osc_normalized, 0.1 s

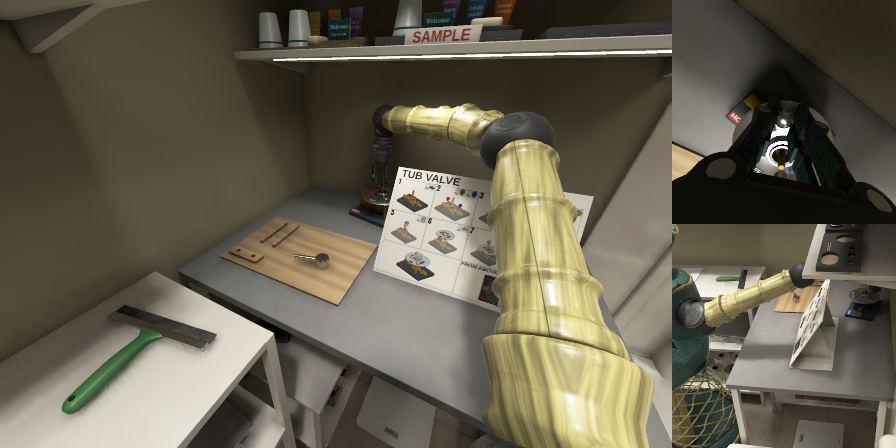R 856 -671 122, 0 0 -100, -65 -76 0, 21. Base. Head -30 31. Camera 128 -47 496, 74 -43 -52, -51 -86 0

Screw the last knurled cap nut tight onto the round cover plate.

[0.001, 0.002, 0.000, 0.000, 0.000, 0.004, 0.44, 0.000, 0.000, 0.000, 0.000, 0.000]
